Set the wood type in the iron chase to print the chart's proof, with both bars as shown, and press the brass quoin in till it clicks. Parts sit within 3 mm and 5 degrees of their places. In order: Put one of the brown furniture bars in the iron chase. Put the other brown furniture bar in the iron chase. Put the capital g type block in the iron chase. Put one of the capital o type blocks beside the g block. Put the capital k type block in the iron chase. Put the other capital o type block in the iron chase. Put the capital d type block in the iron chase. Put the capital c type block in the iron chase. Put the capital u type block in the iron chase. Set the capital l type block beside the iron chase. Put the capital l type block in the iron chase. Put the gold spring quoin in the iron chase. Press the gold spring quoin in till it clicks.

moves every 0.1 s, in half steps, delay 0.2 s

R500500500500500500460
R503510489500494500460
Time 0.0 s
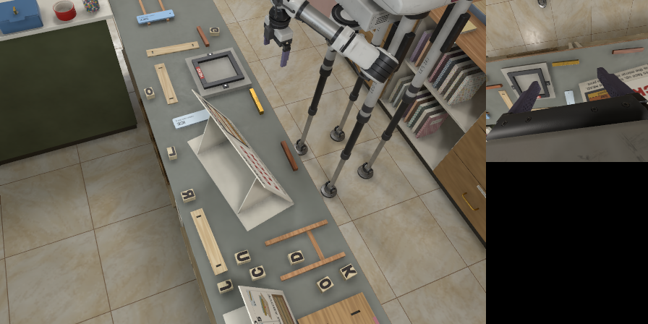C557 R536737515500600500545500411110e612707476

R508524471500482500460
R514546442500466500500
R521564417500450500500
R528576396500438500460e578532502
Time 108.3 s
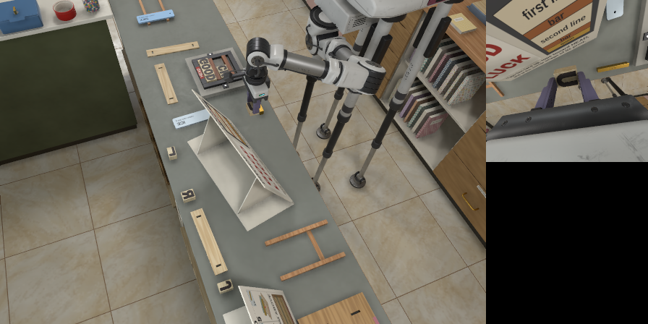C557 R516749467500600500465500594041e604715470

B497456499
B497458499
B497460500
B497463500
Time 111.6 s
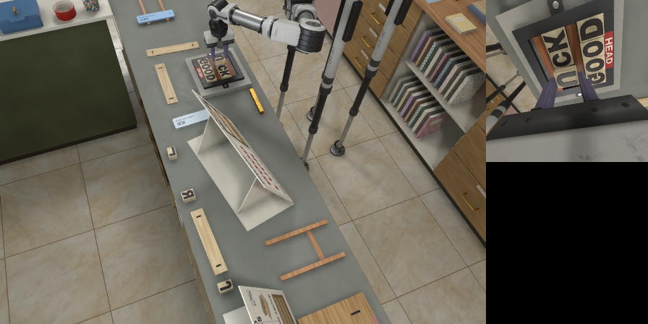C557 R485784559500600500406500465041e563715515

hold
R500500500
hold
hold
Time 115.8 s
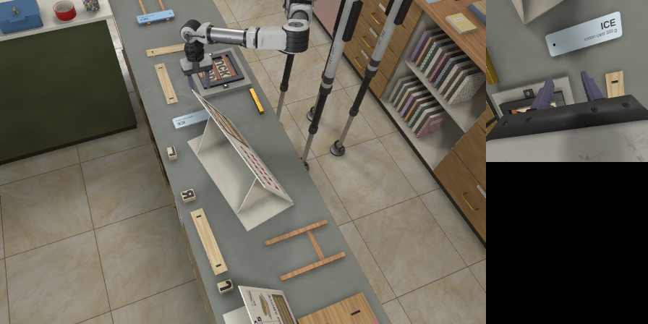C557 R468784512512595471407501465052e550717516

R450498373473504493500
R450502371475504493500
R451510375475504493500
R451522377475502493500
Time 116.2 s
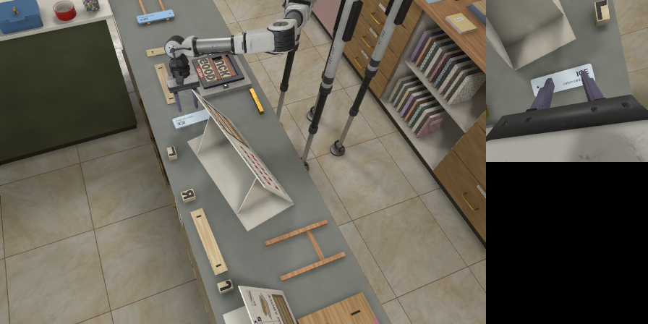C557 R458784486517588455406501466052e538719518

R457528390476502495500
R465528408480502495500
R474522433484504496500
R482514459489502499500
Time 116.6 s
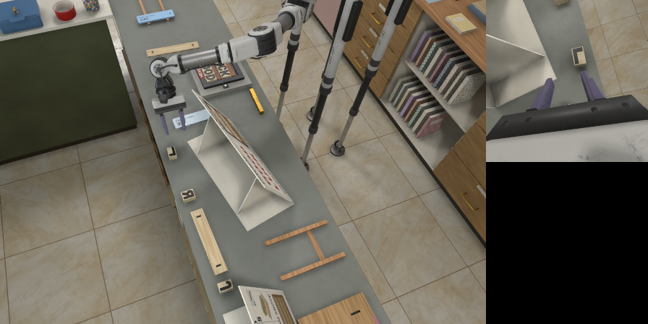C557 R449787462521578442406501467052e523728522

R490508480
hold
R499500496498502501500
hold
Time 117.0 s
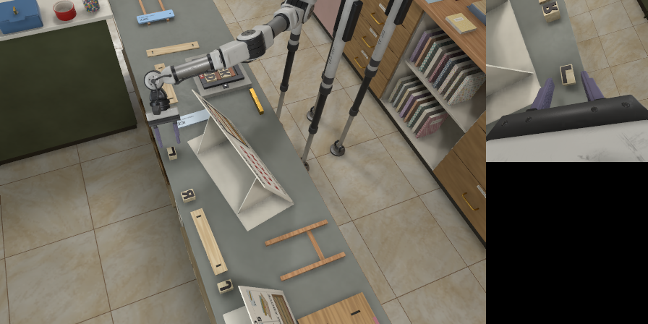C557 R446791452522574436406500467052e515735525

hold
hold
R502512493
R506524484500500500486
R509532481
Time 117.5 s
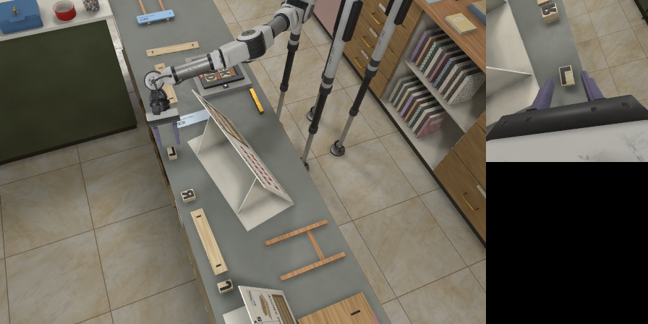C557 R446791452522573435405500468052e516735525

R507528481
R506520486
R504512491
hold
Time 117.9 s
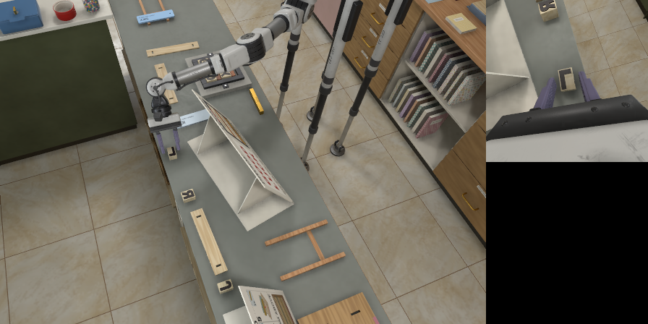C557 R447796449522573435405500468038e515738525

hold
R500500500
hold
hold
R500500500500500500483
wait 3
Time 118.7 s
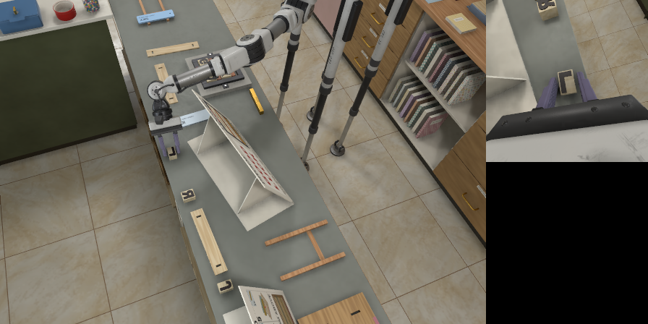C557 R448797447522573435405500468038e515739525

hold
hold
R501492502
R499478502
R501464518
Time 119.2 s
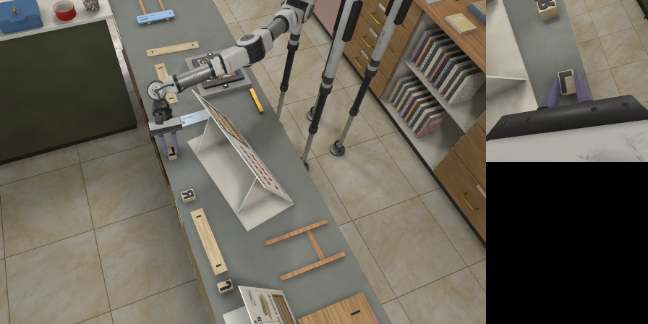C557 R448797447522573435405500468027e515739525

R504458549
R510464583
R511478609
R513492623
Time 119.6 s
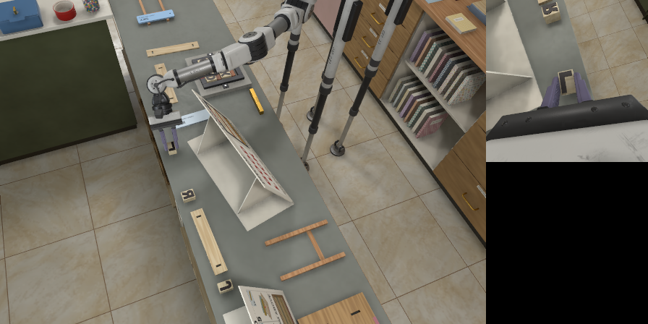C557 R448792452521573435405500468027e518734524

R511500630
R512502632501498498500
R514506633
R513512632
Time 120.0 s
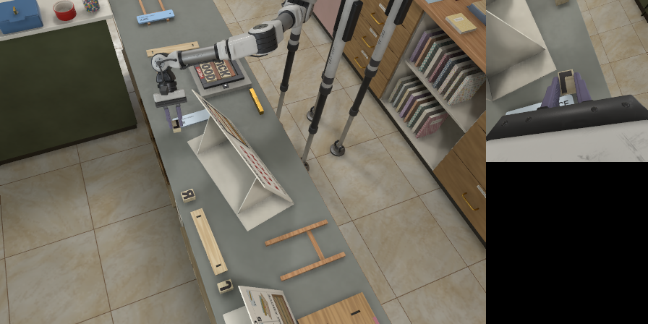C557 R450789475521573435405499469027e525724522

R512522626
R510530614
R509532595
R506526569
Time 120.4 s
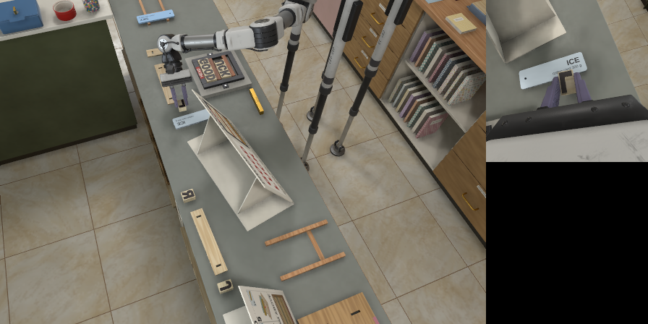C557 R452791501521573435405499468027e525721523

R504516543
R502510522
hold
hold
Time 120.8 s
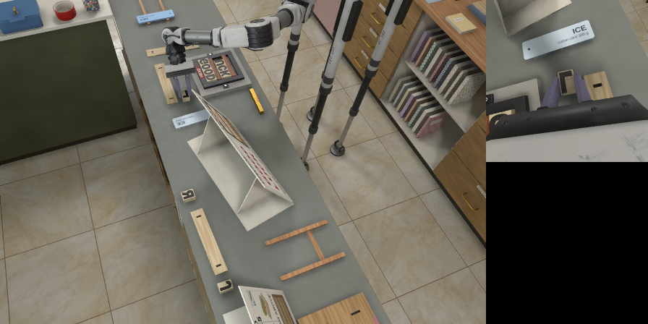C557 R453796516522573435405500468027e521722525

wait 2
R500502500
R500504500
R498506501
hold
